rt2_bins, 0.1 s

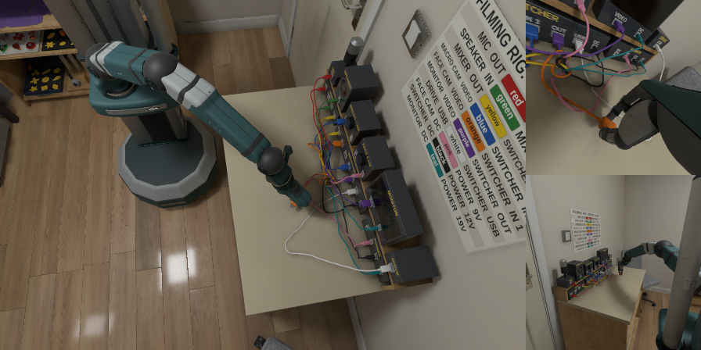R 571 545 46, -6 0 -100, 74 67 -4, 7, tips 16 31 124, 17 61 125, 7 45 62. Base. Camera 841 353 996, -37 10 -92, 17 99 4

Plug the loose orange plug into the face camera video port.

0 122 126 130 131 143 106 255 128 128 128 128 128 128 128 128 128 128 128 128
